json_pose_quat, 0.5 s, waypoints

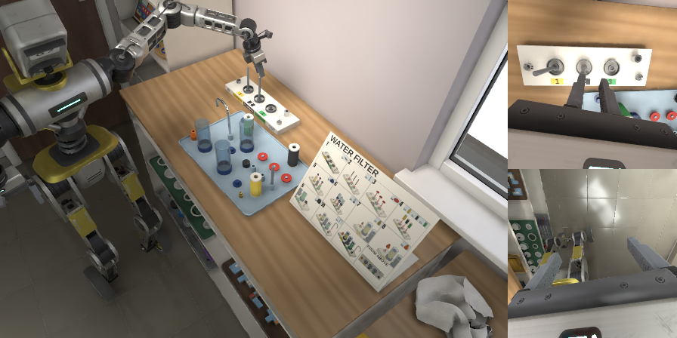R 288 -283 298, 0 0 -100, 0 -100 0, 110. L 227 730 191, 11 24 -96, 92 -39 0, 24. Base. Camera 1129 -305 1111, -45 50 -74, 74 67 0
{"right": {"position": [0.288, -0.283, 0.298], "rotation": [0.000, 1.000, -0.001, 0.000], "gripper": 0.110}, "left": {"position": [0.227, 0.730, 0.191], "rotation": [0.072, -0.827, -0.546, -0.111], "gripper": 0.024}, "base": [0.000, 0.000, 0.000]}

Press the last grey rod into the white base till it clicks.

{"left": {"position": [0.347, 0.620, 0.182], "rotation": [0.072, -0.827, -0.547, -0.111]}, "base": [0.000, 0.000, 0.001]}
